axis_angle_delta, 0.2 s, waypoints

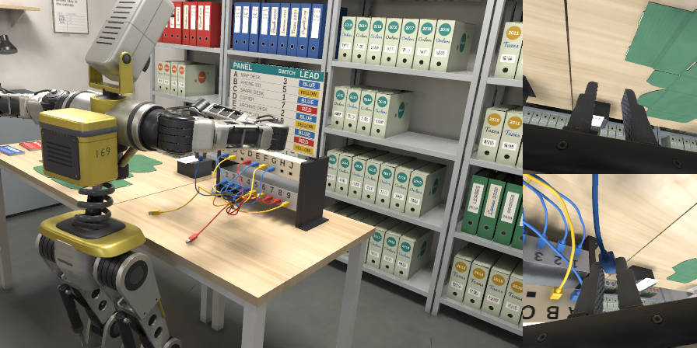R 442 1 219, 43 29 -86, -55 83 1, 15. L 379 378 185, 49 -9 -87, 18 98 0, 29. Base. Camera -805 -940 647, 84 46 -30, 50 -86 7

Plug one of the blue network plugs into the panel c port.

right position: 2.9 -3.2 0.1; rotation: 0.04 -0.09 -1.00 21.6; gripper: 0.0
left position: 0.0 0.0 0.0
